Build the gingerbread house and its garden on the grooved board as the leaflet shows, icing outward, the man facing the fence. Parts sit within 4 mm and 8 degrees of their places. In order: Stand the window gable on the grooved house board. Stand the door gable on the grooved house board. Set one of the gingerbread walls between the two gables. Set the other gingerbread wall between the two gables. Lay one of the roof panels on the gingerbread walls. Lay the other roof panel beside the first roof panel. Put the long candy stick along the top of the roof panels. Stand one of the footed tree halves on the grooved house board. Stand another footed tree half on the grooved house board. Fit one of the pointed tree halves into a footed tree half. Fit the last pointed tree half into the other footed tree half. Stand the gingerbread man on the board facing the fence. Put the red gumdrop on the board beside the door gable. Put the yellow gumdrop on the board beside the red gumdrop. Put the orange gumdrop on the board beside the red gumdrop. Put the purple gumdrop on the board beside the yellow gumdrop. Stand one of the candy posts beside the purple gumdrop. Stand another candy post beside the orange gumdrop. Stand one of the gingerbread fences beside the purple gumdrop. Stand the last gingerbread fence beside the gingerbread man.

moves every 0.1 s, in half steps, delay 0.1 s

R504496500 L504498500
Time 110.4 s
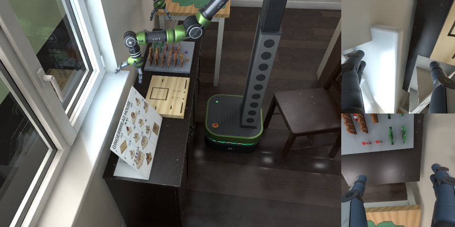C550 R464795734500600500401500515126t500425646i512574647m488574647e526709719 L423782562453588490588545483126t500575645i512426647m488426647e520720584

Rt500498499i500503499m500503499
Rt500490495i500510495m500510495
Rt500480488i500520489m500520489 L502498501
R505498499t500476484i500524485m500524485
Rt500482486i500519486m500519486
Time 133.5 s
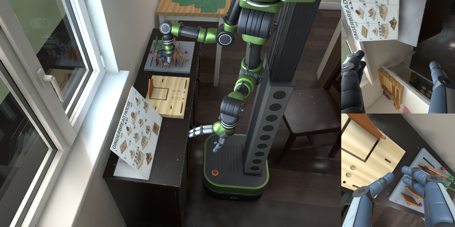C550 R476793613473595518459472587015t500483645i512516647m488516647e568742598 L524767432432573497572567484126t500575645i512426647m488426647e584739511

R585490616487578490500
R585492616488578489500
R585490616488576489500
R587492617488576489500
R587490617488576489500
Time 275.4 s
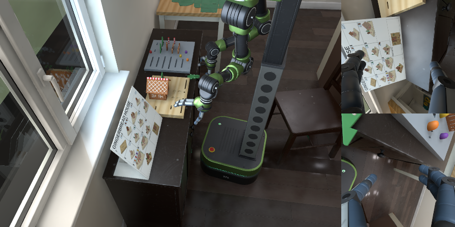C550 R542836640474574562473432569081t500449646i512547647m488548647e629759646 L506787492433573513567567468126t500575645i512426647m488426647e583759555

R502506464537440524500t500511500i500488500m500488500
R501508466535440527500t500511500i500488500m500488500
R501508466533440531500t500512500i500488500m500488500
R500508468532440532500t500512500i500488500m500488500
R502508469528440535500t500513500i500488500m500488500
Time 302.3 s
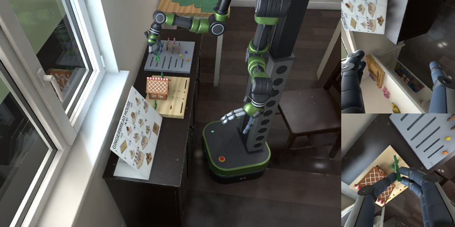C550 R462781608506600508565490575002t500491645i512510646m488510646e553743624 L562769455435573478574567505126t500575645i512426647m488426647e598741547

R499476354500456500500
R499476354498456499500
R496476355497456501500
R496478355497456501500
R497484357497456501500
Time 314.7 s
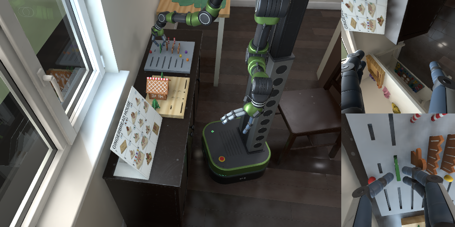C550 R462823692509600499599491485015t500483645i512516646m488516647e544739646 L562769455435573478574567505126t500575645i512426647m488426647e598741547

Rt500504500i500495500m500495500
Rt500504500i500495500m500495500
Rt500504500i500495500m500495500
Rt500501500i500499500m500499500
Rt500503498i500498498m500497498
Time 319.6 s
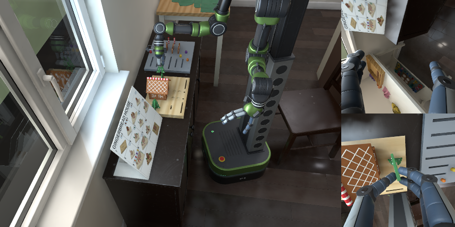C550 R468799607502599511517489598002t500489645i512508646m488508646e556744625 L562769455435573478574567505126t500575645i512426647m488426647e598741547

R501506498
R502512501
R503518499
R502526501
R502532501
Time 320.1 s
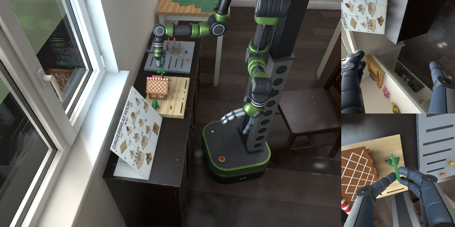C550 R468801607505599516524484596002t500489645i512508646m488508646e555744625 L562769455435573478574567505126t500575645i512426647m488426647e598741547

R502532501
R502530501
R503522499
R503514499
hold
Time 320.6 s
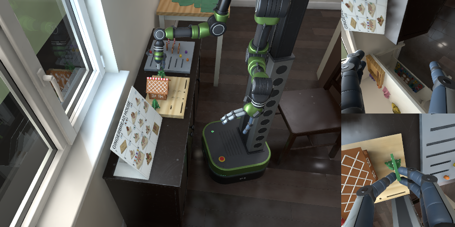C550 R468807607505599516524484596002t500489645i512508646m488508646e555744625 L562769455435573478574567505126t500575645i512426647m488426647e598741547

R502502501
hold
hold
hold
R502498501499500497500
R502498501499502495500
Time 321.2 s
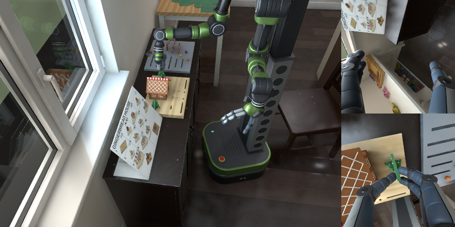C550 R468808607505599516524484596002t500489645i512508646m488508646e555744625 L562769455435573478574567505126t500575645i512426647m488426647e598741547

R502496501498504492500
R502498501498504492500
R500498500497502494500
hold
R502498501
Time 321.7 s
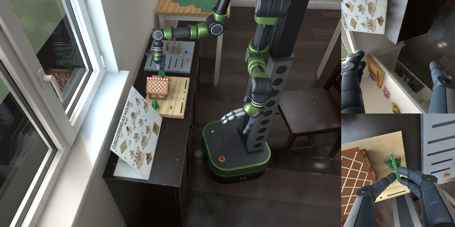C550 R468808607510599514525484596002t500489645i512508646m488508646e552743625 L562769455435573478574567505126t500575645i512426647m488426647e598741547

hold
hold
R504498500502500501500
R505498499
R505500499
hold
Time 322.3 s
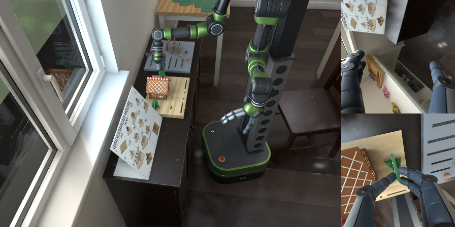C550 R468808607510598514524484596002t500489645i512508646m488508646e553743625 L562769455435573478574567505126t500575645i512426647m488426647e598741547

R503504499
R503506499
R502508501
R502508501
R502506501
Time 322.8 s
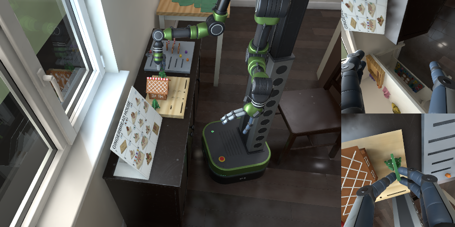C550 R468809607510598514524484596002t500489645i512508646m488508646e553743625 L562769455435573478574567505126t500575645i512426647m488426647e598741547

hold
hold
hold
R502508501
R502518501500502500500
R502522501
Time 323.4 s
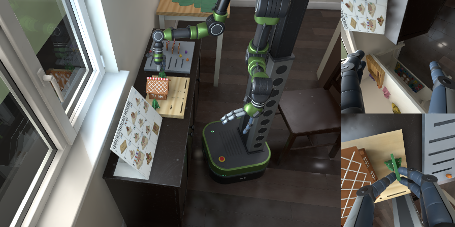C550 R468810607510598514525484596002t500489645i512508646m488508646e552743625 L562769455435573478574567505126t500575645i512426647m488426647e598741547

R503520499t500503499i500497499m500497499
R501514498t500501500i500499500m500499500
Rt500499500i500501500m500501500
Rt500498500i500502500m500502500
Rt500497500i500504500m500503500
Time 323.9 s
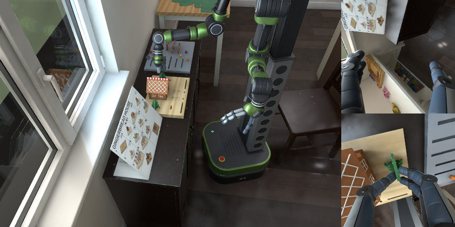C550 R468814607511598514525484595004t500488645i512509647m488509647e552743625 L562769455435573478574567505126t500575645i512426647m488426647e598741547

Rt500495500i500505500m500504500
R502498501t500495500i500506500m500506500
Rt500497500
hold
hold
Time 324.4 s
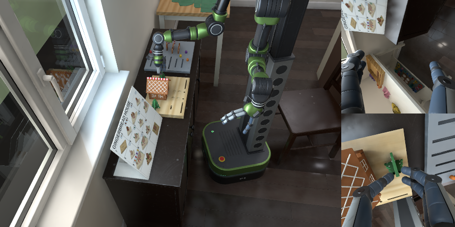C550 R468814607511598514525484595016t500483645i512516647m488516647e552743625 L562769455435573478574567505126t500575645i512426647m488426647e598741547

hold
hold
R502478501
R503458502
R503440511501496503500
R504436525499486502500
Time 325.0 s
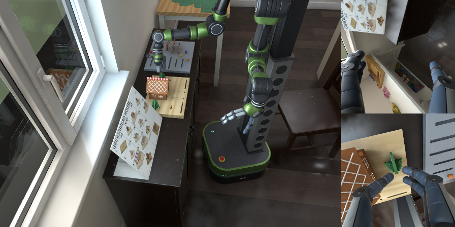C550 R468809607510598514525484595016t500483645i512516647m488516647e553743625 L562769455435573478574567505126t500575645i512426647m488426647e598741547

R508454562499466502500
R512478599499446502500
R514500628499430502500
R515508642498424503500
R516510648502424513500
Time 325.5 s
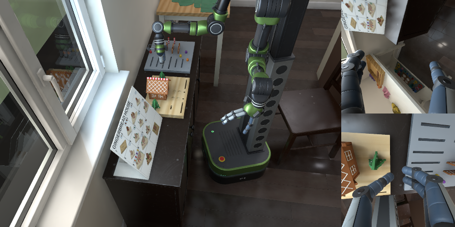C550 R470804626502599516490485598016t500483645i512516647m488516647e553743629 L562769455435573478574567505126t500575645i512426647m488426647e598741547

R520510650507428525500
R521510648514428531500
R521510648521426531500
R518510644528422523500
R517510642530418515500
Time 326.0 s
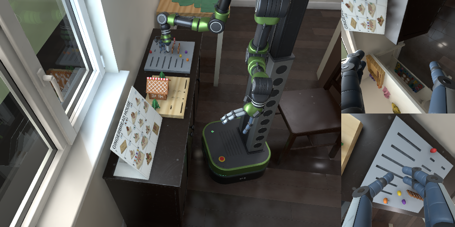C550 R471806654477596518450473582016t500483645i512516647m488516647e557744632 L562769455435573478574567505126t500575645i512426647m488426647e598741547

R515510638529416503500
R514510635526414492500
R512508634518414481500
R511510629512418472500
R508512611499436462500
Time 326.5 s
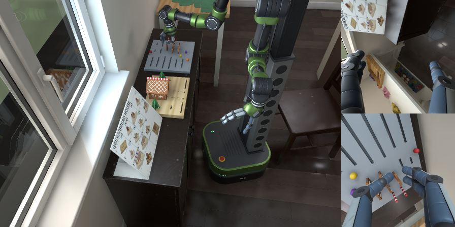C550 R473808684468594514411466530016t500483645i512516647m488516647e550742640 L562769455435573478574567505126t500575645i512426647m488426647e598741547

R505514584489458459500
R500514551485480461500
R500512523488494470500
R502508508
hold
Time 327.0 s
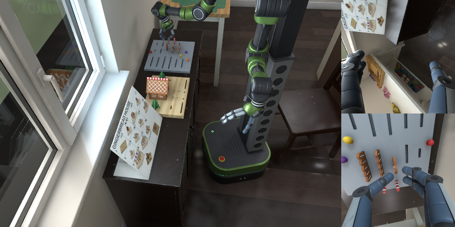C550 R474812695489599502402489514016t500483645i512516647m488516647e535734651 L562769455435573478574567505126t500575645i512426647m488426647e598741547

R504498498499500497500
hold
hold
hold
hold
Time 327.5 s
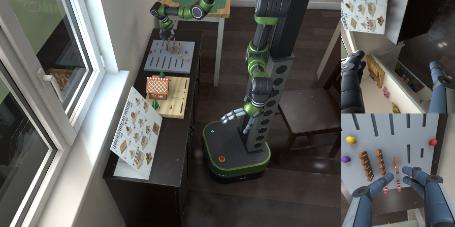C550 R474812695491600501401491515016t500483645i512516647m488516647e532732653 L562769455435573478574567505126t500575645i512426647m488426647e598741547

hold
R501498498
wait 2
R501516498
R501536498
R501556498
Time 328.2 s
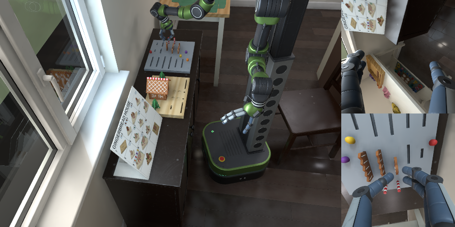C550 R474814695491600501401491515016t500483645i512516647m488516647e532731653 L562769455435573478574567505126t500575645i512426647m488426647e598741547

R501562498
R502554497
R504540498
R504522498
hold
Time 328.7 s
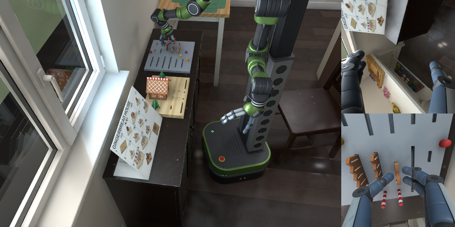C550 R474824695491600501401491515016t500483645i512516647m488516647e527728656 L562769455435573478574567505126t500575645i512426647m488426647e598741547

hold
Rt500504500i500496500m500495500
Ri500495500m500494500
R501500498t500504500i500495500m500494500
Rt500504500i500495500m500494499
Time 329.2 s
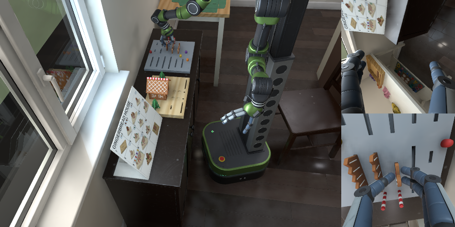C550 R474825695491600501401491515008t500486645i512512647m488511647e526727656 L562769455435573478574567505126t500575645i512426647m488426647e598741547

Rt500504500i500495500m500494499
R503498499t500504500i500495500m500494500
Rt500502499i500498499m500498499
R503498499t500507496i500495497m500495497
Rt500512494i500492495m500492495
Rt500513494i500491496m500491496
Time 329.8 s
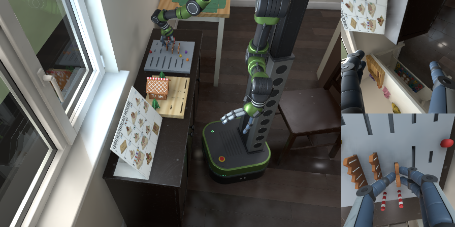C550 R474825695491600501401491515003t500489645i512509646m488508646e526727657 L562769455435573478574567505126t500575645i512426647m488426647e598741547

Rt500511495
hold
hold
R503476499501500503500m500490496
R504458493
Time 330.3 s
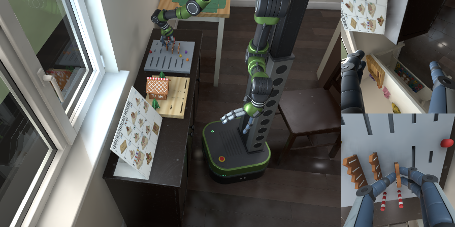C550 R474825695491600501401491515002t500489644i512509646m488508646e527727656 L562769455435573478574567505126t500575645i512426647m488426647e598741547

R507452467505498512500
R514458436509494521500
R522470397510494527500
R528476371506494529500
R529484355503498527500
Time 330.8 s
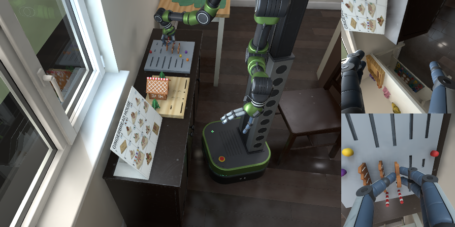C550 R476817682478597506403478511002t500489644i512509646m488508646e546740642 L562769455435573478574567505126t500575645i512426647m488426647e598741547

R530488349499500522500
R528490348494502518500
R528490348491502516500
R527490349488502514500
R528490348485504510500
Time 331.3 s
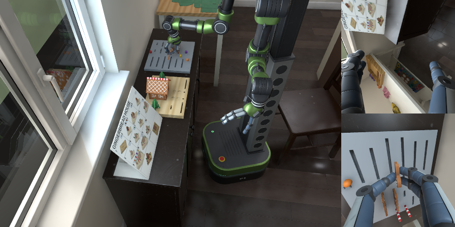C550 R481815654467594504407466513002t500489644i512509646m488508646e563745630 L562769455435573478574567505126t500575645i512426647m488426647e598741547

R527488349483504506500
R525488348482504503500
R525490348482504499500
R525490348481504496500
R525490348481504493500
